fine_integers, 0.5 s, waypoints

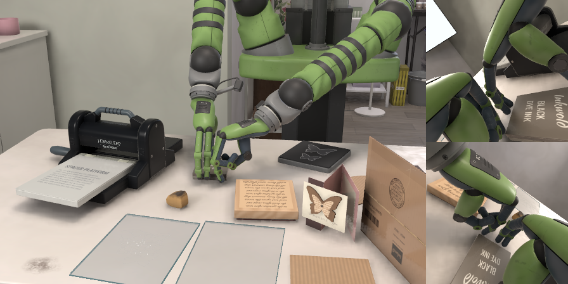R 740 -262 761, 0 0 -100, 100 5 0, 117, tips 15 -25 142, 23 107 144, 6 107 144. L 805 -214 756, 19 -28 -94, -54 77 -34, 0, tips 22 -48 91, 15 -41 144, 6 -34 81. Camera 1874 -43 1225, -93 -17 -33, -17 98 -1
73984,-26226,76149,-21611,-22786,21,11700,1511,-2472,14192,2319,10749,14388,614,10707,14374,80491,-21431,75590,-9011,28588,-5050,0,2190,-4783,9117,1530,-4115,14396,637,-3384,8095

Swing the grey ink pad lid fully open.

73963,-26211,75878,-21612,-22791,12,10396,1515,-1713,14308,2318,10067,14388,614,10181,14373,80496,-21422,75292,-9006,28567,-5056,0,2166,-4772,9088,1525,-4130,14404,633,-3332,8123
